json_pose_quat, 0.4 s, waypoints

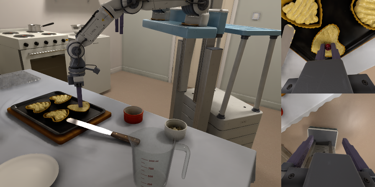R 580 -70 347, 0 0 -100, 0 -100 0, 80. L 836 200 61, 0 0 -100, 0 -100 0, 16. Camera 892 1051 471, -35 -85 -39, -93 36 4
{"right": {"position": [0.580, -0.070, 0.347], "rotation": [0.000, 1.000, 0.000, 0.000], "gripper": 0.080}, "left": {"position": [0.836, 0.200, 0.061], "rotation": [0.000, 1.000, 0.000, -0.001], "gripper": 0.016}}

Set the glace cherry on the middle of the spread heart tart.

{"left": {"position": [0.836, 0.200, 0.058], "rotation": [0.000, 1.000, 0.000, 0.000], "gripper": 0.015}}
